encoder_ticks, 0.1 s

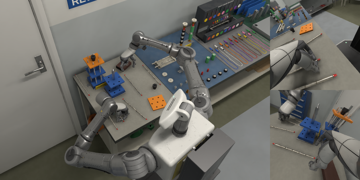R joints 77 55 -60 73 121 -78 -39, 703 -230 96, -21 5 -98, 25 97 -1, 43, tips 12 10 132, 16 91 132, 6 47 81, -10 43 71. L joints 49 36 -41 126 88 -91 -4, 448 36 4, -19 15 -97, 10 99 14, 0, tips 18 -41 123, 19 -63 123, 7 -48 68, -11 -46 61. Torso joints 568. Base. Camera -240 538 1362, 47 -42 -78, -65 -76 1
2924,2678,1369,2880,3424,1156,1600,43,12,10,132,16,91,132,6,47,81,-10,43,71,2609,2454,1581,3482,3047,1009,2005,0,18,-41,123,19,-63,123,7,-48,68,-11,-46,61,568,0,0,2048

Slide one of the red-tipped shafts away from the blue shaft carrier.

2906,2638,1356,2845,3419,1155,1526,31,15,20,122,16,82,123,6,47,81,-10,43,71,2617,2455,1588,3486,3055,1006,2018,7,17,-34,123,18,-68,123,7,-47,75,-11,-44,67,569,0,0,2048
